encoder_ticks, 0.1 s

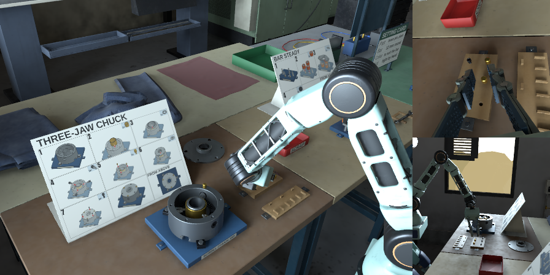R joints -14 27 -6 123 -66 56 -38, 457 -157 67, 11 -78 -62, -99 -14 0, 26. Torso joints 325. Camera 69 690 805, 50 -67 -55, -79 -61 3
1885,2356,1974,3443,1301,2681,1615,26,325

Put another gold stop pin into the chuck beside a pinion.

1889,2367,1971,3440,1292,2672,1622,26,325
